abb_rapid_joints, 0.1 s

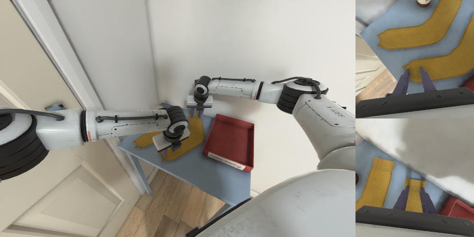R joints 83 50 -94 80 70 -69 61, 605 -373 25, 31 -15 -94, -44 -90 0, 35. L joints 94 -13 -108 77 83 -74 99, 441 -127 24, 25 3 -97, 11 -99 0, 35. Torso joints 305. Base. Head -25 42. Camera 146 -35 501, 67 -31 -67, -42 -91 0
T_ROB_R: MoveAbsJ [83.2,50.3,-94.5,80.3,69.6,-69.3,61.2], vmax, fine, tool0;
T_ROB_R: g_MoveTo 35.0;
T_ROB_L: MoveAbsJ [93.6,-13.3,-108.2,76.9,82.7,-74.2,99.1], vmax, fine, tool0;
T_ROB_L: g_MoveTo 35.0;
Set_torso [305.4];
Set_base [0.0,0.0,0.0];
Set_head [-25.0,41.9];

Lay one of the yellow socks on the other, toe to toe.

T_ROB_R: MoveAbsJ [82.3,49.9,-94.5,79.8,69.1,-68.4,61.4], vmax, fine, tool0;
T_ROB_L: MoveAbsJ [92.8,-13.5,-108.8,76.4,82.1,-73.7,99.5], vmax, fine, tool0;
Set_base [-0.3,0.0,0.0];
